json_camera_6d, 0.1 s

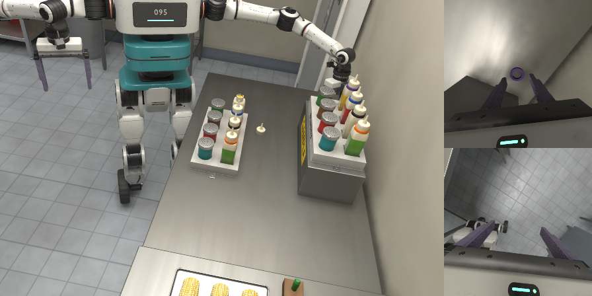R -526 -213 1254, -11 75 66, -96 9 -26, 128. L 482 -151 1609, -4 82 57, 88 -24 41, 63. Base. Camera 1780, 11 -75 -66
{"right": {"position": [-0.526, -0.213, 1.254], "rotation": [0.258, 0.660, -0.705, -0.960, 0.093, -0.264], "gripper": 0.128}, "left": {"position": [0.482, -0.151, 1.609], "rotation": [-0.479, -0.514, 0.712, 0.877, -0.244, 0.414], "gripper": 0.063}, "base": [0.000, 0.000, 0.000]}

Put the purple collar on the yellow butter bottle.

{"right": {"position": [-0.526, -0.213, 1.254], "rotation": [0.258, 0.660, -0.705, -0.960, 0.093, -0.264], "gripper": 0.128}, "left": {"position": [0.482, -0.148, 1.612], "rotation": [-0.480, -0.512, 0.713, 0.876, -0.240, 0.418], "gripper": 0.063}, "base": [0.000, 0.000, 0.000]}
